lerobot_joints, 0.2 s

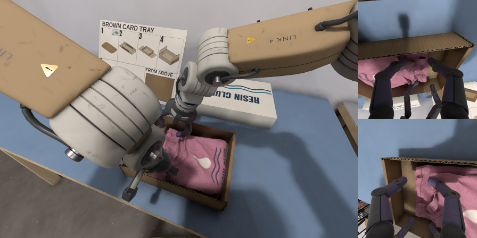R joints 118 -3 -117 84 -45 14 -65, 460 29 849, 21 31 -93, -32 -88 -36, 44, tips 0 -30 146, 0 31 147. L joints 126 -4 -106 124 -68 1 106, 326 59 850, 32 -2 -95, 35 93 11, 43, tips 0 30 146, 0 -30 146. Torso joints 374. Base. Head 0 45. Camera 117 0 1245, 70 0 -71, 0 -100 0
{"right_j1.pos": 118.1, "right_j2.pos": -3.1, "right_j3.pos": -117.3, "right_j4.pos": 83.8, "right_j5.pos": -44.8, "right_j6.pos": 14.4, "right_j7.pos": -64.8, "right_grip.pos": 35, "right_thumb_x.pos": 0.0, "right_thumb_y.pos": -30.4, "right_thumb_z.pos": 145.9, "right_index_x.pos": 0.0, "right_index_y.pos": 30.6, "right_index_z.pos": 146.8, "left_j1.pos": 126.3, "left_j2.pos": -4.4, "left_j3.pos": -105.6, "left_j4.pos": 124.4, "left_j5.pos": -68.2, "left_j6.pos": 1.3, "left_j7.pos": 105.7, "left_grip.pos": 34, "left_thumb_x.pos": 0.0, "left_thumb_y.pos": 30.4, "left_thumb_z.pos": 146.2, "left_index_x.pos": 0.0, "left_index_y.pos": -29.5, "left_index_z.pos": 146.4, "t1.pos": 374.5, "forward.pos": 0.0, "left.pos": 0.0, "turn_left.pos": 0.0, "pan.pos": 0.1, "tilt.pos": 45.0}

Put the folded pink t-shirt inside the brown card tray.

{"right_j1.pos": 118.1, "right_j2.pos": -3.1, "right_j3.pos": -117.3, "right_j4.pos": 83.8, "right_j5.pos": -44.8, "right_j6.pos": 14.4, "right_j7.pos": -64.8, "right_grip.pos": 35, "right_thumb_x.pos": 0.0, "right_thumb_y.pos": -29.7, "right_thumb_z.pos": 146.1, "right_index_x.pos": 0.0, "right_index_y.pos": 30.0, "right_index_z.pos": 146.8, "left_j1.pos": 126.3, "left_j2.pos": -4.4, "left_j3.pos": -105.6, "left_j4.pos": 124.4, "left_j5.pos": -68.2, "left_j6.pos": 1.3, "left_j7.pos": 105.7, "left_grip.pos": 34, "left_thumb_x.pos": 0.0, "left_thumb_y.pos": 29.7, "left_thumb_z.pos": 146.2, "left_index_x.pos": 0.0, "left_index_y.pos": -29.3, "left_index_z.pos": 146.3, "t1.pos": 374.5, "forward.pos": 0.0, "left.pos": 0.0, "turn_left.pos": 0.0, "pan.pos": 0.1, "tilt.pos": 45.0}
